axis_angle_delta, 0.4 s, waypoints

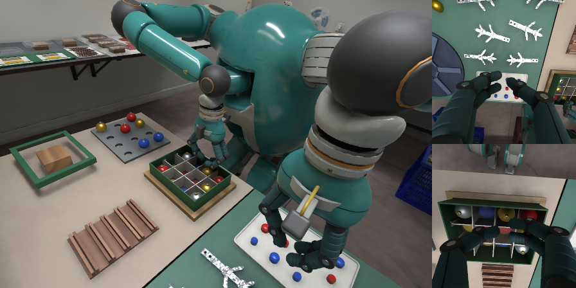R 309 113 70, 2 -1 -100, -32 95 -1, 12, tips 0 -15 130, 12 14 131, -12 14 130. L 403 441 208, 0 0 -100, 21 -98 0, 7, tips 0 13 146, 12 -12 147, -12 -12 146. Base. Camera 601 502 478, -52 -63 -58, -81 58 10

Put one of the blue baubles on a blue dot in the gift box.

right position: 5.5 -13.3 0.9; rotation: 0.08 0.21 0.98 3.5; gripper: 1.2; thumb: 0.0 0.0 0.0; index: 0.0 -0.1 0.0; middle: 0.0 0.0 0.0
left position: 0.0 0.0 0.0; gripper: 0.7; thumb: 0.0 0.0 0.0; index: 0.0 0.0 0.0; middle: 0.0 0.0 0.0
base: 0.0 0.0 0.0
